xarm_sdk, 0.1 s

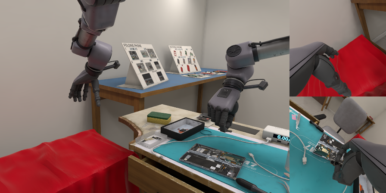R 133 -251 822, 0 0 -100, 8 100 0, 2, tips 16 35 108, 22 58 109, 5 45 64, -12 42 58, -28 39 52. L 618 -70 864, 0 0 -100, -100 0 0, 96, tips 15 12 123, 26 -105 124, 5 -106 125, -16 -106 122, -40 -102 103. Base. Camera -87 378 1077, 65 -72 -23, -74 -67 2
right.set_servo_cartesian([133.2, -251.2, 822.1, 179.9, 0.0, 175.3])
right.set_gripper_position(14)
right.move_thumb(15.6, 34.6, 108.0)
right.move_index(21.9, 57.9, 109.2)
right.move_middle(5.0, 44.6, 64.0)
right.move_ring(-11.7, 41.9, 57.6)
right.move_little(-27.5, 39.3, 52.2)
left.set_servo_cartesian([618.1, -70.3, 863.9, 179.9, 0.0, -90.0])
left.set_gripper_position(850)
left.move_thumb(15.0, 12.0, 123.1)
left.move_index(25.9, -105.4, 124.4)
left.move_middle(5.0, -106.2, 125.3)
left.move_ring(-16.1, -106.3, 121.7)
left.move_little(-39.7, -102.0, 103.2)
base.move(0.0, 0.0, 0.0)

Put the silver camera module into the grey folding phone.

right.set_servo_cartesian([108.4, -227.1, 803.1, 179.9, 0.0, 176.3])
right.set_gripper_position(0)
right.move_thumb(16.6, 38.4, 106.2)
right.move_index(21.9, 54.5, 107.3)
right.move_middle(5.0, 44.6, 63.9)
right.move_ring(-11.4, 41.2, 58.3)
right.move_little(-27.1, 38.6, 52.8)
left.set_servo_cartesian([618.1, -70.1, 863.9, 180.0, 0.0, -90.0])
